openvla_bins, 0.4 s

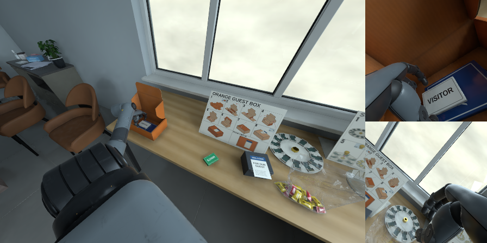R 520 142 299, 15 42 89, 31 -88 36, 30, tips 17 24 123, 26 70 125, 6 70 124, -15 70 121. L -309 3 907, 2 69 72, -37 67 -64, 39, tips 17 -8 116, 27 -85 118, 6 -43 69, -13 -40 62. Base. Head 42 44. Camera 1448, 0 -72 -69

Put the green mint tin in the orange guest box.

128 128 128 128 128 128 79 128 128 128 128 128 128 128 128 128 128 128 128 131 94 83 128 128 128 107 128 129 129 128 128 128 128 127 131 128 128 130 128 128 128 128 128
